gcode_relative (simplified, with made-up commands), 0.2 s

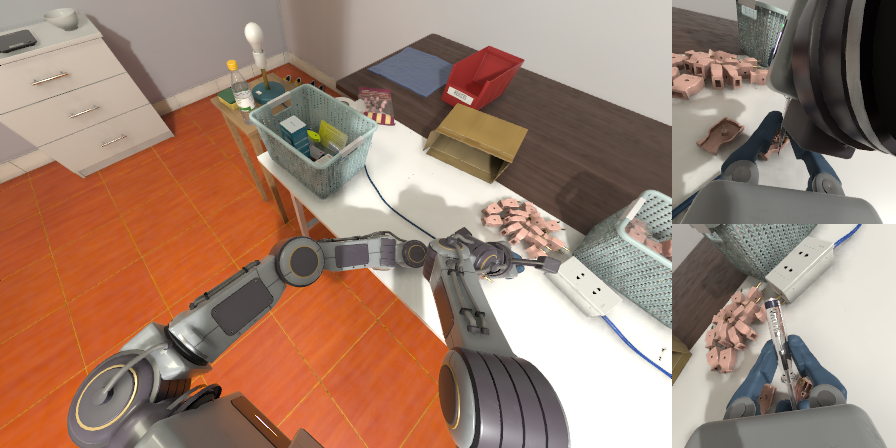R 586 -203 75, 55 -65 -52, -82 -54 -19, 6. L 560 -152 49, 47 -87 -14, -88 -47 0, 5. Base. Camera 215 37 559, 42 28 -87, 55 -83 0

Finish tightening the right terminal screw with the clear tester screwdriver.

T1 G91 G1 X0.0 Y0.0 Z0.0 A0.0 B0.0 C0.0 S0.0
T2 G91 G1 X0.0 Y0.0 Z0.0 A0.0 B0.0 C0.0 S44.7
